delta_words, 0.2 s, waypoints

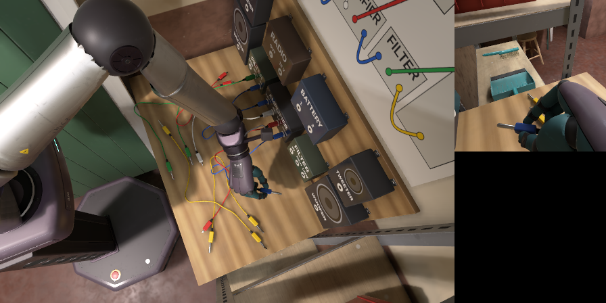R 131 778 139, 62 76 -16, -26 1 -97, 1, tips 15 35 124, 16 58 126, 7 45 63, -10 43 56, -22 42 51. Base. Camera 892, 4 95 30, 100 -4 0

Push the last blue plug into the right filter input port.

R left 5 up 52 away 35 ccw 15 tipright 3 close 1t501510497i501489497m500500500r500500500l501499501 B500500500
